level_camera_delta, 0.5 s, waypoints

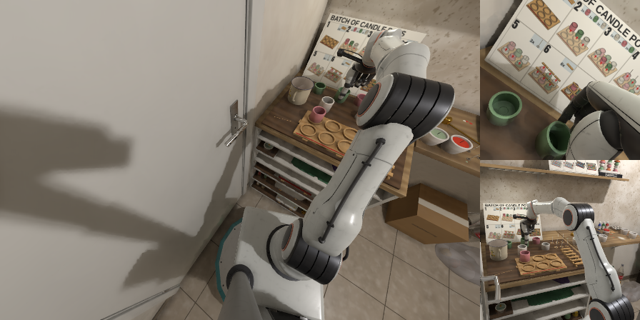R 526 518 714, 0 100 0, 56 0 83, 38, tips 21 26 177, 21 108 178, 9 62 106, -14 57 94, -30 55 85. Camera 578, 0 86 51, 100 0 0

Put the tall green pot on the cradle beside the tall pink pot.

R500500500500500500478t501516498i502485498m500500494r500500496l501501495
